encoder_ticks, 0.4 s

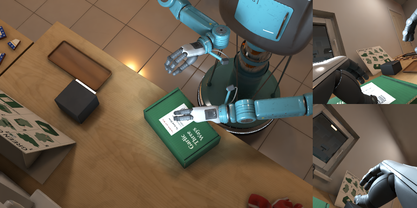R joints 35 26 -74 118 -60 -99 89, 484 -139 177, 83 -22 -51, 44 -32 84, 24, tips 15 27 125, 21 67 125, 4 66 125. L joints 58 26 -76 80 63 -4 23, 573 -30 108, 19 -69 -70, -75 36 -56, 41, tips 15 -18 125, 21 -74 125, 4 -74 125. Torso joints 364. Base. Camera 1050 247 1382, -32 -27 -91, -60 80 -2
2451,2343,1206,3386,1361,917,3065,24,15,27,125,21,67,125,4,66,125,2706,2348,1185,2954,2763,2006,2310,41,15,-18,125,21,-74,125,4,-74,125,364,0,0,2048

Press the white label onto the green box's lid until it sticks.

2451,2343,1206,3385,1362,918,3066,24,15,28,125,21,67,126,4,66,125,2719,2346,1145,2934,2777,2041,2314,40,15,-19,125,21,-74,125,5,-74,125,364,0,0,2048
